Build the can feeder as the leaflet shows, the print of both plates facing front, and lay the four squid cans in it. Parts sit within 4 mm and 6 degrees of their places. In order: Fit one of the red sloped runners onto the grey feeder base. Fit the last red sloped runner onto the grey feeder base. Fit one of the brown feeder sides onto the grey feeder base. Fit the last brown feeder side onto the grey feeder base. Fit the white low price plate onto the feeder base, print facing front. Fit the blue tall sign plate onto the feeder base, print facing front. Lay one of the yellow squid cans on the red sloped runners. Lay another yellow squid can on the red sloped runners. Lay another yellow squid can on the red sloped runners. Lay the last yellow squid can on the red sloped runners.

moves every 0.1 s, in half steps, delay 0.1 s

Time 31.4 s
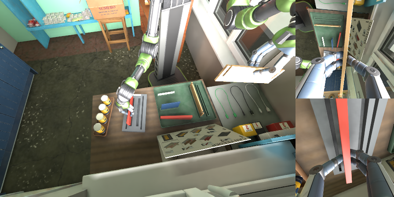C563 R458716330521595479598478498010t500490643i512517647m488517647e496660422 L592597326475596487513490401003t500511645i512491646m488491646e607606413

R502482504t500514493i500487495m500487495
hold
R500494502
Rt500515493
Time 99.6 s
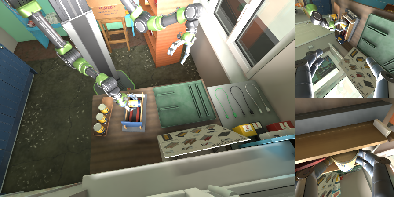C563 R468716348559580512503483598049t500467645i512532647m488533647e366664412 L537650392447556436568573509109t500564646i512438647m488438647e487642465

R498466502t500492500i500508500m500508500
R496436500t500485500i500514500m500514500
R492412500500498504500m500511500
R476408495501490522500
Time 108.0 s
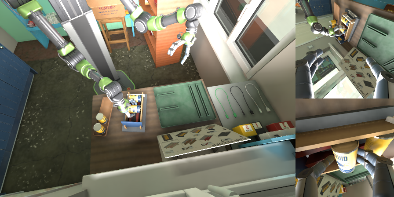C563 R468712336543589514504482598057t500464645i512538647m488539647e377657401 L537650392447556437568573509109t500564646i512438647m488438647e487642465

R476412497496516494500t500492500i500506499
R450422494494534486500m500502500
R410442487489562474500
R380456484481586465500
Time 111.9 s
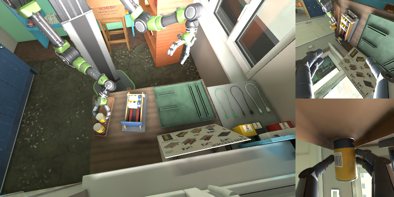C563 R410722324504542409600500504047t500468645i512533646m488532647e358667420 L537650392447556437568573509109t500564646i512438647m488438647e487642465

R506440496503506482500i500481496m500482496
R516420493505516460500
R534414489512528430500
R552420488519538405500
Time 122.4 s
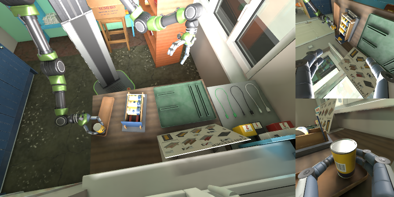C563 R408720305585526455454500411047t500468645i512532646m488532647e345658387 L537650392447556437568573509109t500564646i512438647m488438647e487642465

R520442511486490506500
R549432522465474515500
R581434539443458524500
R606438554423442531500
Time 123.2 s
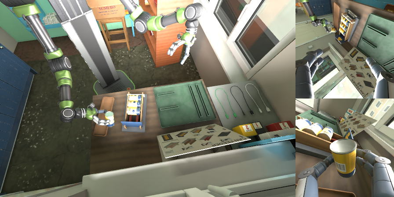C563 R432702318594528482503440420047t500468645i512532646m488532647e352661395 L537650392447556437568573509109t500564646i512438647m488438647e487642465

R593458579409414527500
R585460579411412525500
R576464577413412525500
R570466572413410525500
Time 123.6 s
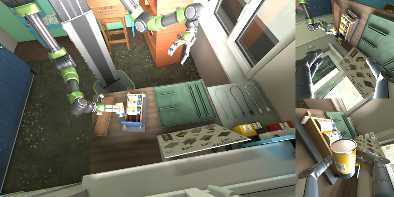C563 R446697330592539507539415464047t500468645i512531646m488532647e360660396 L537650392447556437568573509109t500564646i512438647m488438647e487642465

R562466568415410527500
R554468562415410529500
R548470558415410531500
R542472549415410531500
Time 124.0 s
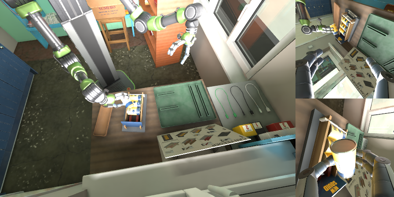C563 R458692344572564528552424539047t500468645i512531646m488532647e369659398 L537650392447556437568573509109t500564646i512438647m488438647e487642465

R539476543417412535500
R535484537417416537500
R531492533421424537500
R527502527427434534500
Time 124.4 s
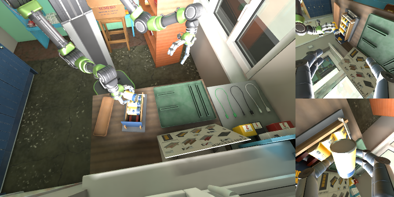C563 R463689350547585523534459585047t500468645i512532646m488532647e377658403 L537650392447556437568573509109t500564646i512438647m488438647e487642465

R517522521443450528500
R510548512461470517500
R502562506480484509500
R498556502
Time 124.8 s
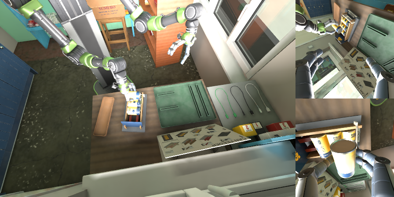C563 R467694353526597500506498600047t500468645i512532646m488532647e379659410 L537650392447556436568573509109t500564646i512438647m488438647e487642465

R498536500
R496520500
hold
hold
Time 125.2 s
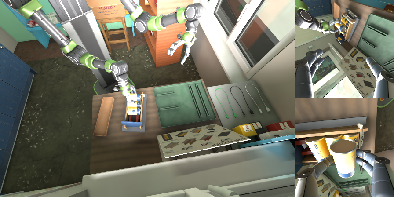C563 R467701353525597499504500600047t500468645i512532646m488532647e378660412 L537650392447556437568573509109t500564646i512438647m488438647e487642465

hold
hold
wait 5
R496504502
R498512502
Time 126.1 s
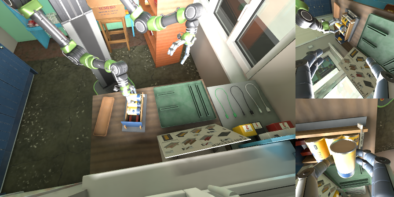C563 R467701353525597499504500600047t500468645i512532646m488532647e377660412 L537650392447556436568573509109t500564646i512438647m488438647e487642465

R498518502498498500500
R498518502
R496512502
R496508500500500500500
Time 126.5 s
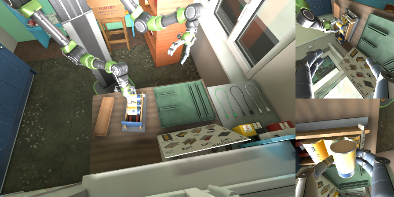C563 R467704354525597498504501600047t500468645i512532646m488532647e377660412 L537650392447556437568573509109t500564646i512438647m488438647e487642465

hold
hold
R498500500
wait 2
Rt500511498i500491498m500490498 Lt500503499i500496499m500496499
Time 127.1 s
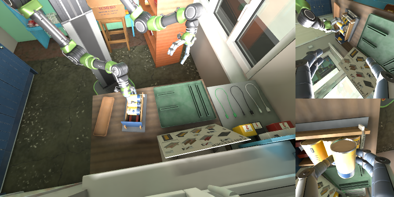C563 R467704354525597498504501600047t500468645i512532646m488532647e377660412 L537650392447556436568573509109t500564646i512438647m488438647e487642465

R498500502t500499500i500499500m500499500 L494498500
Rt500498500i500501500m500501500 L484502493502502496500t500503500
R498498502t500497500i500502500m500502500 L466510485504504490500
R496484500t500497500i500503500m500503500 L435522466507506480500
R496466500t500492500i500508500m500508500 L404536449509508468500
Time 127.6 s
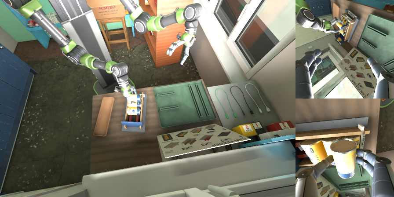C563 R467705354525597498504501600051t500465645i512534647m488534647e377660412 L535650391448558437569572509116t500567645i512434646m488434646e485643464

R496438500t500485501i500515500m500515500 L374548434513512460500
R490416498t500478501i500522500m500521500 L354556425514514452500
R470408491500502500500t500478501i500522500m500522500 L347562421514516450500
R441414482498504502500 L343568419514516448500
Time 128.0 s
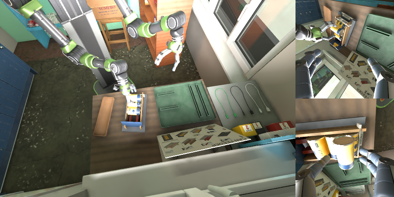C563 R467697354525597498504501600081t500451646i512548647m488548647e378660412 L518658381457572445582556509116t500567646i512434646m488434646e471651460

R401428469498504504500t500493499m500507499 L343572419512516448500
R369438458498506504500 L345576419512516448500
R348450449498508506500 L346580423510516450500
R340458447496508506500 L354584427508514452500
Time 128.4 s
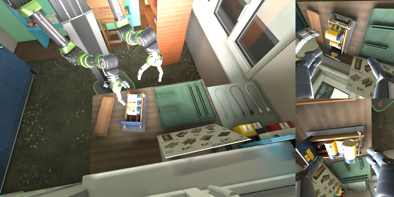C563 R454684349524597497506502600109t500436646i512563647m488562647e373661411 L493670367476586454596529504116t500567646i512434646m488434646e451658459

R338470447496508506500 L376586438505512460500
R342478449496508506500 L404584451503510468500
R359488455 L441568470501506480500
R383494462498506506500 L468552487
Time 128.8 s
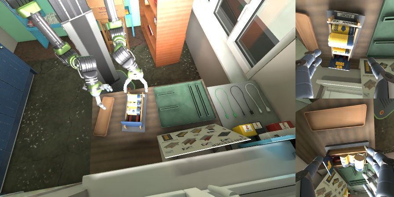C563 R427678340521597494511504599110t500436645i512563647m488563647e361665412 L472685356495591459600505497116t500567646i512434646m488434646e439661459

R417502475498504504500 L490530498
R446506484 L498516502
R472508493498502502500 L500506502500500500500
hold
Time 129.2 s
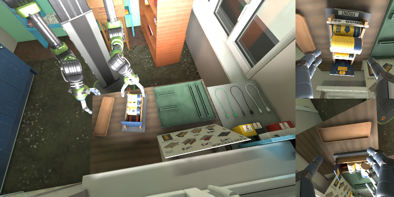C563 R412678334519598492513505599110t500436645i512563647m488563647e355666414 L468692354498591459600500496116t500567646i512434646m488434646e436661460

L500498502
hold
hold
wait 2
R502498504 L502498504
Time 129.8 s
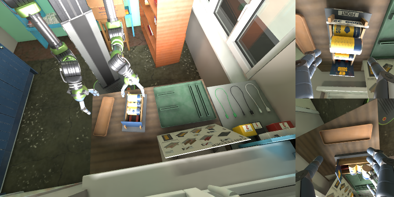C563 R409679333519598492514506599110t500436645i512563647m488563647e354667415 L468692354498591459600500496116t500567646i512434646m488434646e436661460

hold
R502498504
hold
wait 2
L502512504t500495500i500506501m500506501
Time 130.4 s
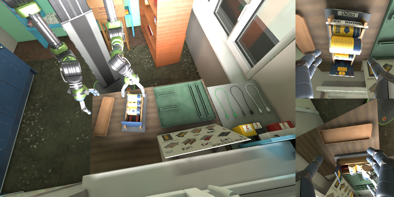C563 R410679334519598492514506599110t500436645i512563647m488563647e354667415 L469692354498591459600500496116t500567646i512434646m488434646e436661460

L502526504
L502538504t500496500i500506500m500506500
L500540504t500496500i500504500m500504500
L500534504t500496500i500504500m500504500
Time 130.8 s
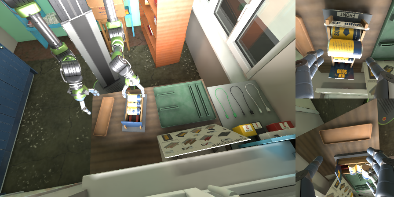C563 R410679334519598492514506599110t500436645i512563647m488563647e354667415 L469696355498591460600500496105t500562646i512441647m488441647e436662461

L500524504t500496500i500504500m500505500
Lt500496500i500504500
Lt500496500i500504500m500504500
Lt500496500i500504500m500505500
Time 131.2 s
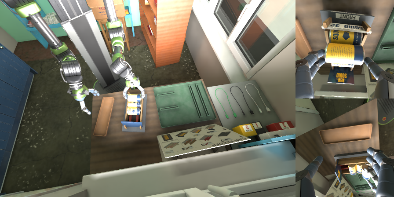C563 R410679334519598492514506599110t500436645i512563647m488563647e354667415 L469700355498591460600500496095t500557646i512445647m488445647e436662462

Lt500496500i500505500m500505500
Lt500496500i500505500m500505500
Lt500496500i500505500m500499500
Lt500499500i500505500
Lt500493500i500506500m500507500
Lt500483500i500512500m500514500
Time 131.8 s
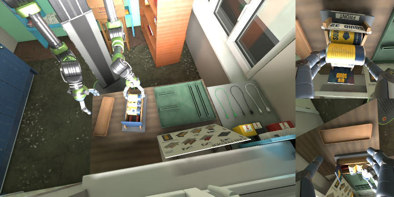C563 R410679334519598492514506599110t500436645i512563647m488563647e354667415 L469700355498591460600500496085t500552646i512450647m488449647e436662462

L498496502t500476498i500518499m500519499
L498484502
L498466498t500476498i500520499m500520499
L499444484i500521499
L497434462
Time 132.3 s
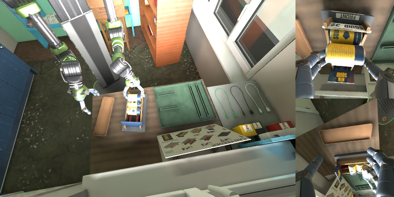C563 R410679334519598492514506599110t500436645i512563647m488563647e354667415 L469699355498591459600500496082t500550645i512451647m488451647e436662462

L497436420
R500500502 L494450382
L493472358
L493492356
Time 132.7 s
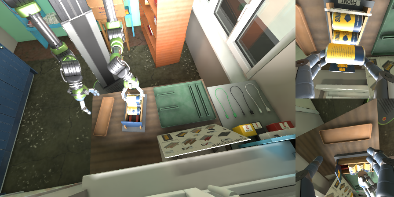C563 R410679334519598491514506599110t500436645i512563647m488563647e354667415 L469690347498591460600500496082t500550645i512451647m488451647e438656450

L492512380498502500500
L493524412
L496528450
L499526478
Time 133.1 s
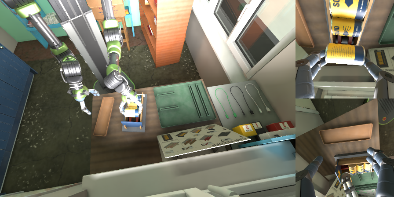C563 R410679333519598492514506599110t500436645i512563647m488563647e354667415 L468690322498592460600500495082t500550645i512451647m488451647e439642431

L500520494
hold
hold
L500500504
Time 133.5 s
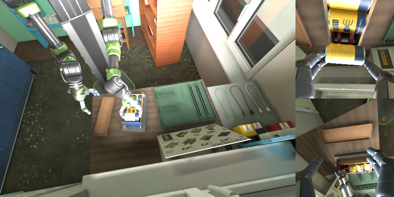C563 R410679334519598492514506599110t500436645i512563647m488563647e354667415 L467694318498591459600500495082t500550645i512451647m488451647e439638428

hold
hold
hold
L500504504
L498514504500500502500
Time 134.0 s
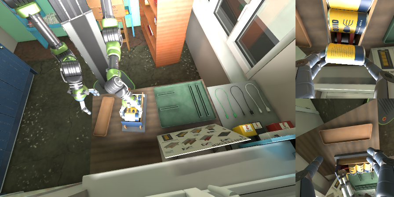C563 R410679333519598492514506599110t500436645i512563647m488563647e354667415 L467695318498591459600500495082t500550645i512451647m488451647e439638428

L498530504
L498544504
L500552504
L500552504
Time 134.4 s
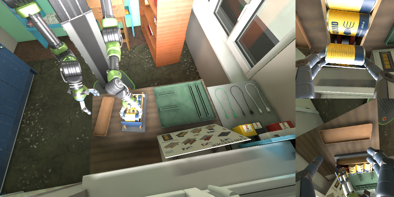C563 R410679334519598492514506599110t500436645i512563647m488563647e354667415 L467699319497591459600501495082t500550645i512451647m488451647e439638428

L500538504
L500524504
hold
hold
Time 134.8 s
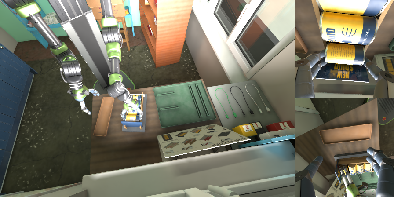C563 R410679333519598492514506599110t500436645i512563647m488563647e354667415 L467707319497591459600501495082t500550645i512451647m488451647e439636426

L500500504500502500500
hold
hold
hold
